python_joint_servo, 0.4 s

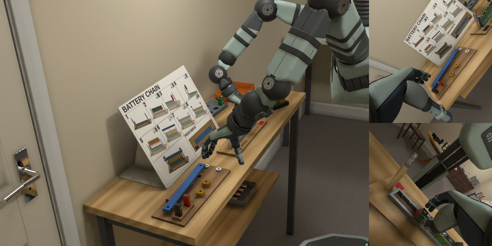R joints 112 -5 10 79 -21 -66 -137, 428 -86 864, -2 1 -100, -96 27 2, 27, tips 12 20 104, 19 59 105, 5 59 105, -9 35 50. L joints 162 31 -43 117 -27 -14 -61, 411 419 995, 0 0 -100, -94 34 0, 81, tips 13 10 103, 18 -89 104, 3 -89 105, -11 -90 102. Torso joints 744. Base. Camera 204 1479 1623, 26 -86 -43, -97 -25 -7
right.servo_j([1.959, -0.081, 0.175, 1.387, -0.374, -1.153, -2.394])
right.gripper.move(0.027)
right.move_thumb(0.012, 0.020, 0.104)
right.move_index(0.019, 0.059, 0.105)
right.move_middle(0.005, 0.059, 0.105)
right.move_ring(-0.009, 0.035, 0.050)
left.servo_j([2.836, 0.536, -0.743, 2.048, -0.463, -0.243, -1.070])
left.gripper.move(0.081)
left.move_thumb(0.013, 0.010, 0.103)
left.move_index(0.018, -0.089, 0.104)
left.move_middle(0.003, -0.089, 0.105)
left.move_ring(-0.011, -0.090, 0.102)
torso.move(0.744)
base.move(0.000, 0.000, 0.000)

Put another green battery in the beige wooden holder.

right.servo_j([2.019, 0.145, 0.248, 1.440, -0.243, -1.128, -2.297])
right.gripper.move(0.028)
right.move_thumb(0.012, 0.019, 0.105)
right.move_index(0.020, 0.060, 0.105)
right.move_middle(0.005, 0.060, 0.105)
right.move_ring(-0.009, 0.034, 0.054)
left.servo_j([2.835, 0.536, -0.742, 2.048, -0.462, -0.242, -1.070])
